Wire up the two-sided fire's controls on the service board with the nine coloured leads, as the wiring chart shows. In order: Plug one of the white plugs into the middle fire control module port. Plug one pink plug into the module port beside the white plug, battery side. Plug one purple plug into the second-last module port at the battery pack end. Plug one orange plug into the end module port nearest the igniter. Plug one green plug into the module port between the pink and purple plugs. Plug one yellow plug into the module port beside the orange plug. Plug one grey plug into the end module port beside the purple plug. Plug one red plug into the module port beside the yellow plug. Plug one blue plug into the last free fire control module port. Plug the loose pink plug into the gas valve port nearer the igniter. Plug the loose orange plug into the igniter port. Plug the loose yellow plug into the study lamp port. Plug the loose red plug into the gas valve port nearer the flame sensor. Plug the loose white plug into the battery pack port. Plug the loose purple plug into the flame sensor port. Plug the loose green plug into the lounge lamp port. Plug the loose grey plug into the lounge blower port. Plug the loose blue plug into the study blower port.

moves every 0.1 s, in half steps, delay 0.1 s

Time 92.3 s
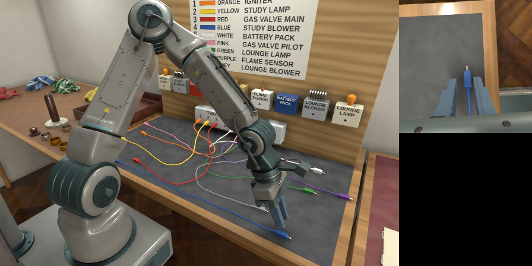C528 R548627358531593480445500416022e472516402

hold
hold
R502522501
R502542501500502500500e530516501
R501546498
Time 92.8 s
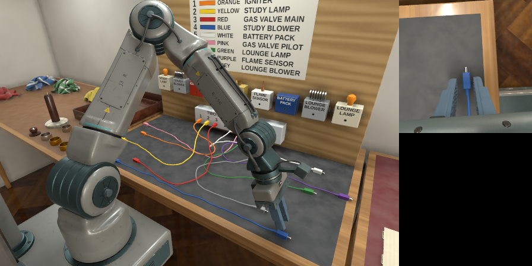C528 R548628358532593480445500416022e473516402

R500534500
R500524500
R500518500
hold
R500504500500500500478
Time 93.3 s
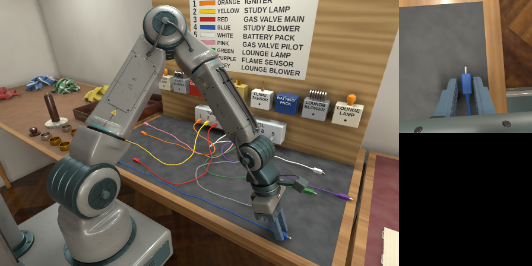C528 R548637358531593479444500417022e479519401

hold
hold
hold
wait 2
R495480511499494502500
R490454526499488502500
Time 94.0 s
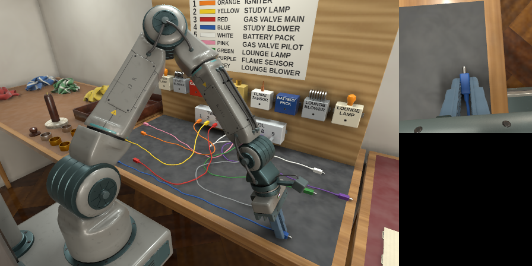C528 R549637358532593479444501417012e479518401

R487430551500478500500
R482426571500468500500
R481432588500462500500
R479442598500462500500
R478454604500462500500e423484504
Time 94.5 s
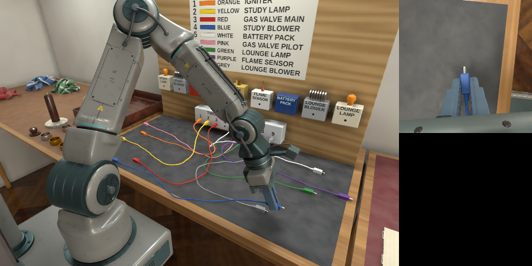C528 R545622372535593486463500407012e461511402

R475464610500460500500
R474474613500460500500
R471480614500460500500
R469486614500462500500
R468490615500462500500
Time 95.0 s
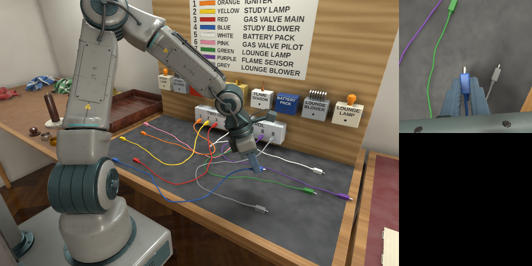C528 R538613399538593498496500400012e445507402

R467494615502460501500
R467498615502460501500
R465500614502460501500e487504509
R464502616500460500500e488510516
R464506616500460500500
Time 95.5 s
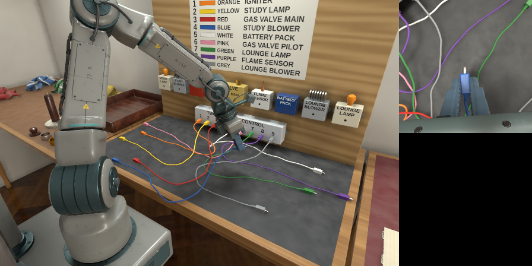C528 R529611428536593511530500405012e439507402

R467508613500462500500
R469512614502462501500
R471516614502462501500
R474520613502460501500
R477526611500460500500
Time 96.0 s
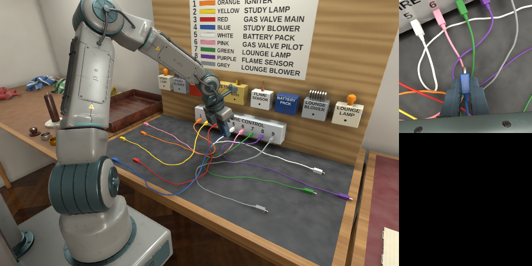C528 R520614457530593523560500420012e439511408

R483532602500464500500e524538542
R490536592500468500500e526542543
R496536575502478501500e523542540
R500532557502488501500
R501520531
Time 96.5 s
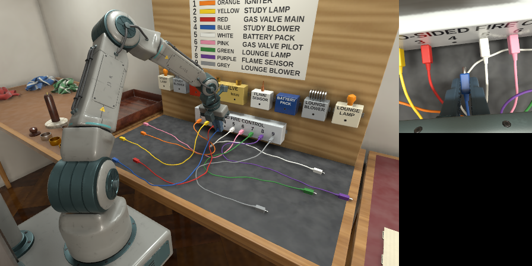C528 R516622482522593530581500441012e445521418

hold
hold
hold
R500500500
R506500505
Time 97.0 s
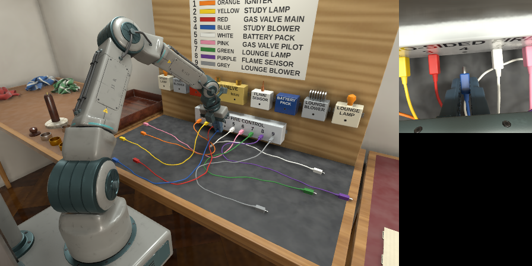C528 R516624486521593531582500442012e446524421

R516498514
R522500519
R519500520
R516498518
R513500519
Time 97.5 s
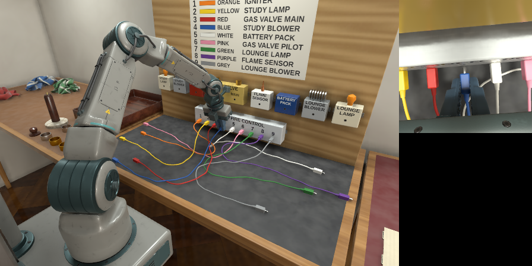C528 R519624490521593531582500442012e448526423

R517500521
R519500525
R520500527
hold
hold
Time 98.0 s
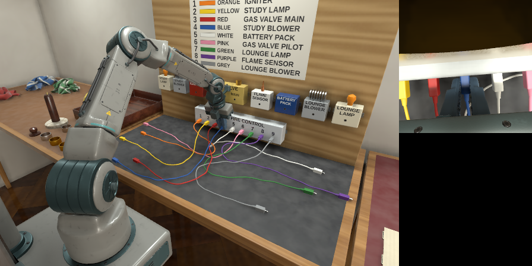C528 R521624492520594529582500443012e450530425

R507500508
R501500498
R499500497
hold
hold
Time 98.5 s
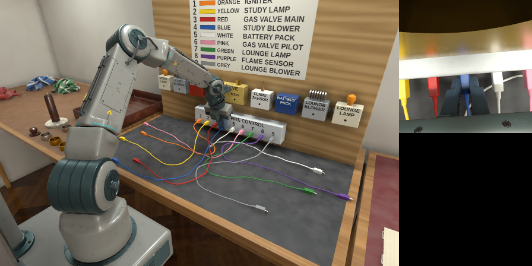C528 R521624492521593531582500443012e449528424

hold
hold
R499498497500500500510
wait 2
R500500500
hold
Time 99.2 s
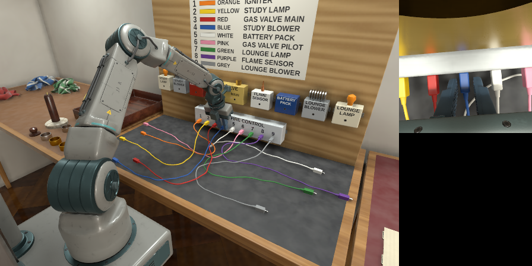C528 R521624491521593531582500443022e449528424

hold
R488476492500496500500
R470452484500490500500
R446438479501478498500
R424448482500468500500
R411466492500462500500e472450452
R403480499500460500500e472462461
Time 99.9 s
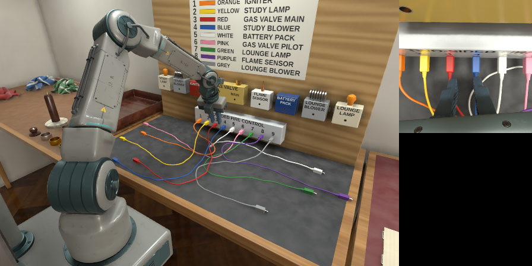C528 R511614488518593534589500454022e445518415

R401492514500460500500e478474472
R403496528500460500500e483486483
R408498541502460501500e486496496
R409500548502460501500
R414502553502460501500
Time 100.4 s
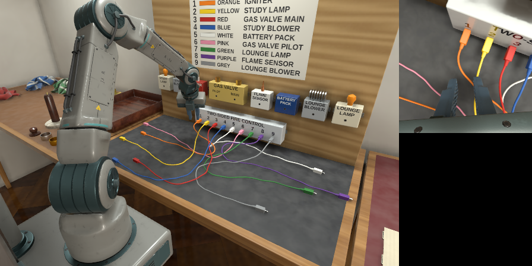C528 R487611492505592538599500487022e439512409

R415504555500460500500
R418504559500460500500
R418504559499460502500
R420508558501460503500
R421508560502460501500e493534534
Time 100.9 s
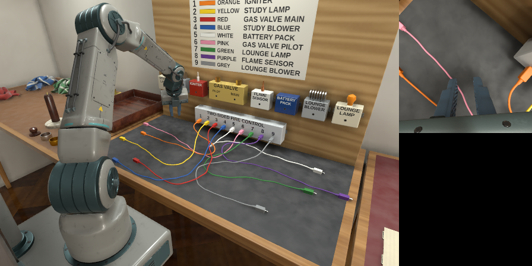C528 R465612506492592538597500522022e438516414

R419512560502460501500e491538538
R418514559502460501500e492542540
R421520556502460501500e496546542
R422524554502460501500e495554544
R422532550501460503500e494560546
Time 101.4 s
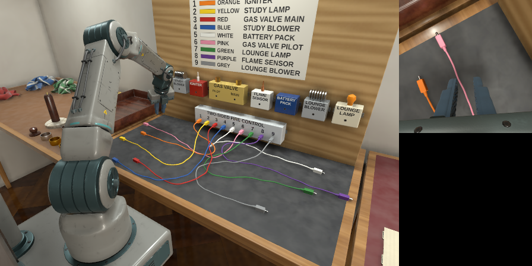C528 R445615520478592533584500555022e436526423

R423538546501460503500
R433544539502464501500
R444544531502468501500
R466530517500480500500
hold
